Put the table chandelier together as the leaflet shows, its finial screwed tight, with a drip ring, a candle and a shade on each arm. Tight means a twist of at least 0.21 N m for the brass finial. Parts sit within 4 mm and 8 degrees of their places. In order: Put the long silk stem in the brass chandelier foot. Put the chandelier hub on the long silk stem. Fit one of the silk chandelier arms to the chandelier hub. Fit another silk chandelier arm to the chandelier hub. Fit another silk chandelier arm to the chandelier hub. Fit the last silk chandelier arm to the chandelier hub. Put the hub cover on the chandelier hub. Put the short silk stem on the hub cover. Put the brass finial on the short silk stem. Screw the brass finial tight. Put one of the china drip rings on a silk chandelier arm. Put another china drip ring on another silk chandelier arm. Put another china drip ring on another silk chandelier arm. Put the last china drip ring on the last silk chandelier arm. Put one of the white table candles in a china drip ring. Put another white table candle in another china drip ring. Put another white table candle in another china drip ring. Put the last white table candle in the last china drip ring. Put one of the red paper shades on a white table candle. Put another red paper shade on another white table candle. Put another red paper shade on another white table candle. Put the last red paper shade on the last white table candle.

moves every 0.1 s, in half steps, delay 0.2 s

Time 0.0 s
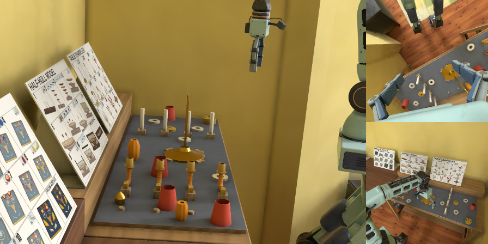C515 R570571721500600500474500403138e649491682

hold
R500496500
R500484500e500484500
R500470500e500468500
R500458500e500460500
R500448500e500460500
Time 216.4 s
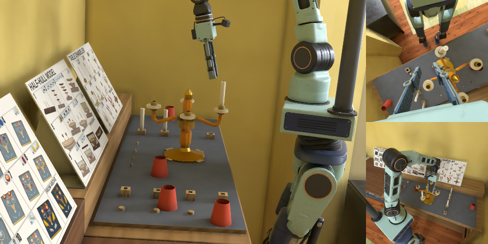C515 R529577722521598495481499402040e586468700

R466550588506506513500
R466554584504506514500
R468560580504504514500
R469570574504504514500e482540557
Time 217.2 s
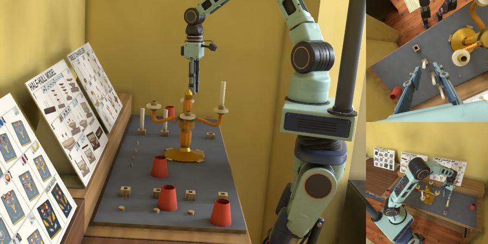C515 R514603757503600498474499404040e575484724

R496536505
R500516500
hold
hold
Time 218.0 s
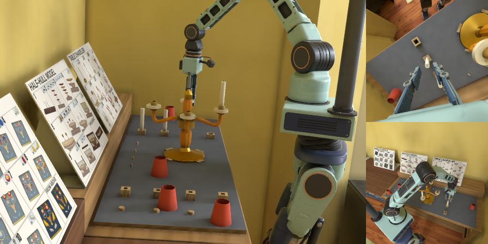C515 R513614760500600500473500404040e572488727

R497544499499500498500
R497550499
R499548498
R500534500
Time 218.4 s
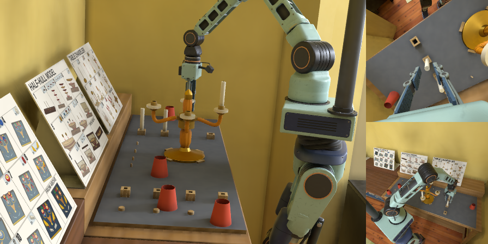C515 R513623760500600500472500404040e569492730

R500516500
hold
hold
R500500500500500500469
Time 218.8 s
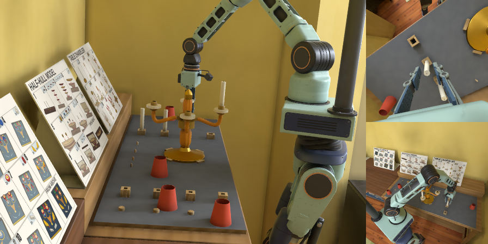C515 R513627760500600500472500404040e567495731

hold
hold
hold
hold
hold
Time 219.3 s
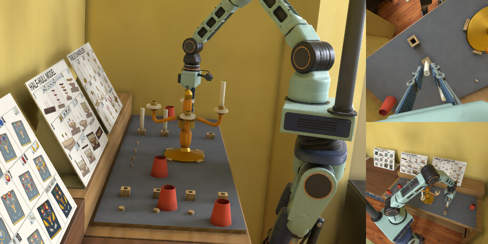C515 R513627760500600500472500404015e567495731

hold
hold
R500488500
R500474500
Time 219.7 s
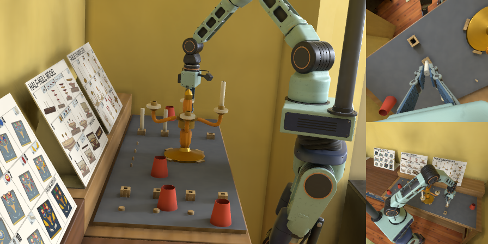C515 R513627760500600500472500404014e567495731

R500460500
R501450497
R501434490
R499418479
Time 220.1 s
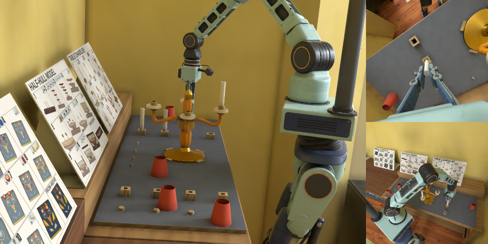C515 R512619760500600500473500404014e570490728

R497408469500502500500
R496408457499504498500
R496410450497504499500
R493410445498504501500
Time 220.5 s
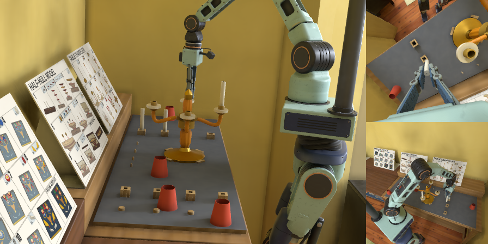C515 R512600753500600500471500404014e576480719

R494414439500504500500e530462450
R496420438499504498500
R495432444
R495450448497502499500
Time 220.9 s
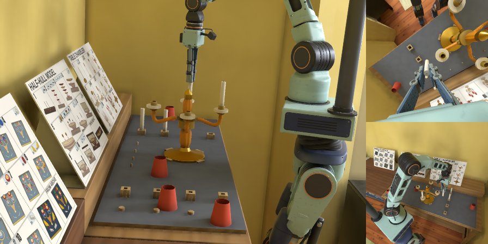C515 R512581740500600501468500405014e583471707

R495476463
R498498478
hold
hold
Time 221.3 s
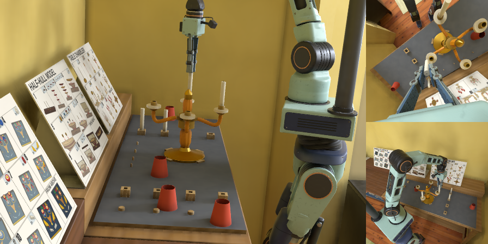C515 R511575732500600499467499405014e585468701

hold
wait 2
R496502493
R491504487
R491506482
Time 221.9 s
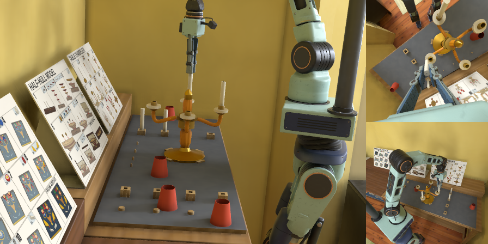C515 R511575732500600499467499405014e585468701

R492506484
R496506490
R498508497
R500510500
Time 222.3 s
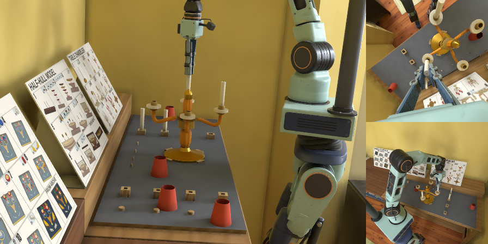C515 R509576728500600499467499405014e584468701

R500510500
R500510500
R500510500
hold
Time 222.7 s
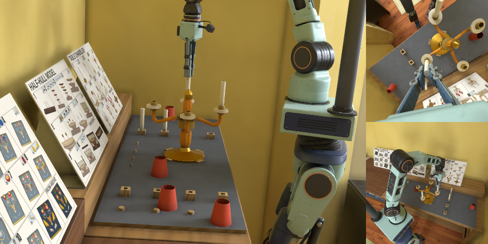C515 R509578728500600499467499405014e583469701

R500510500
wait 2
R500502500
R500494500
R499488506
R499482513
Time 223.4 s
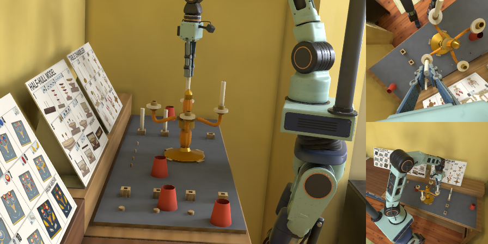C515 R509578728500600499467499405014e583469701

R497488518
R496494519
R499498513
hold
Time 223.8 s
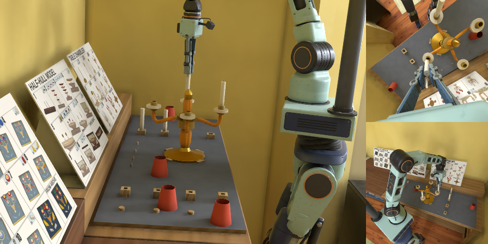C515 R509575731500600499467499405014e583469702

R500500500
hold
hold
hold
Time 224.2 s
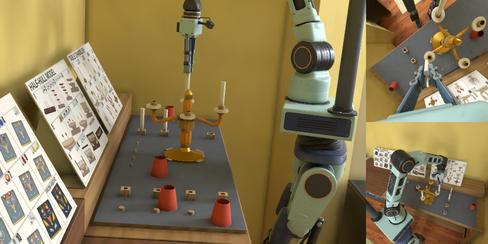C515 R508575732500600499467499405014e583469702

R502502492
R504506483502500499500
R501506480
R501506483
R502508489499500498500
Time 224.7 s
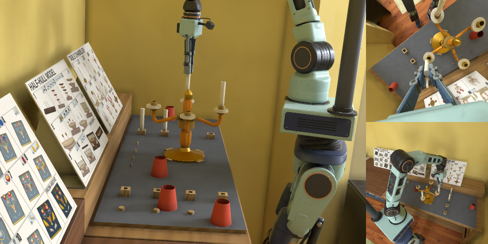C515 R509576730500600500467500405014e583469701

R501510494
R499510498
R500510500
R501510502
